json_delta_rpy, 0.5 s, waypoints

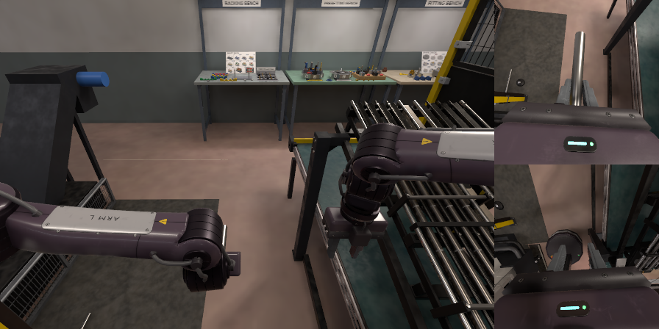R 477 -221 250, 0 1 -100, -1 -100 -1, 42. L 508 69 174, 62 0 -79, 0 -100 0, 21. Base. Head 0 33. Camera 146 -1 709, 84 0 -55, 0 -100 0

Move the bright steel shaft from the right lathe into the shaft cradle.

{"right": {"position": {"x": 0.5, "y": -0.2, "z": -0.2}, "rotation": {"roll": -0.1, "pitch": 0.0, "yaw": -0.9}}, "left": {"position": {"x": -0.1, "y": 0.6, "z": 1.8}, "rotation": {"roll": 0.0, "pitch": -0.4, "yaw": 0.0}, "grip": 0.00}, "base": {"forward": 67.6, "left": 1.5, "turn_left": 0.0}, "head": {"pan": 0.1, "tilt": 0.0}}
